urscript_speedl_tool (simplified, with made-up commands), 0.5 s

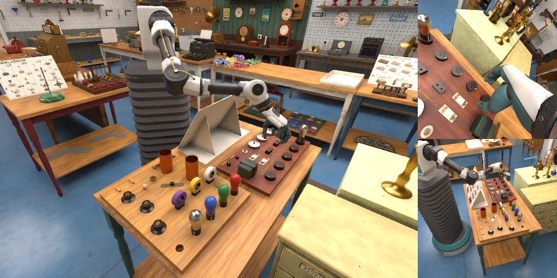R 278 453 767, -2 100 0, 91 2 -41, 54, tips 15 13 124, 24 81 126, 6 81 125, -10 40 66, -21 39 60. Base. Camera 597, 1 51 86, 100 -1 0

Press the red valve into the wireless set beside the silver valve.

speedl(in_tool([-0.012, -0.004, 0.000, 0.00, 0.01, 0.00]), a=5)
rq_move(113)
set_thumb([0.000, 0.000, 0.000])
set_index([0.000, 0.000, 0.000])
set_middle([0.000, 0.000, 0.000])
set_ring([0.000, 0.000, 0.000])
set_little([0.000, 0.000, 0.000])
set_base([-0.116, -0.093, -0.270])
